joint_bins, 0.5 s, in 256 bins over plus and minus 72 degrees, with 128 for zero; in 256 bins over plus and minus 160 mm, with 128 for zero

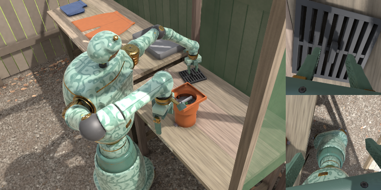R joints 134 31 -100 97 -98 117 -155, 442 -131 436, 0 0 -100, 0 -100 0, 110. L joints 85 89 -118 63 128 -63 -60, 281 707 51, 0 0 -100, 70 71 0, 46. Torso joints 321. Base. Camera 766 -787 1250, -40 63 -67, 89 45 -10

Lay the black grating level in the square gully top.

128 128 128 128 128 128 128 255 122 123 125 123 135 135 122 0 128 128 128 128
